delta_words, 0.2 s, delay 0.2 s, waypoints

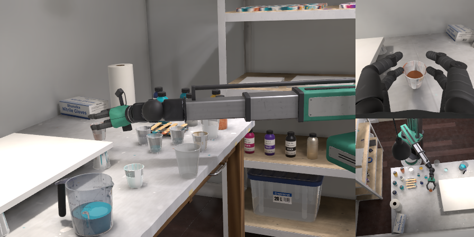R -295 401 1547, -81 22 54, 56 0 83, 44, tips 18 -31 146, 18 30 146, -18 32 147, -18 -32 147. Camera 511, -1 26 97, 100 5 0

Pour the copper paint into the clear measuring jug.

R up 68 tipaway 0 open 1t500500500i500500500m500491498r500508499
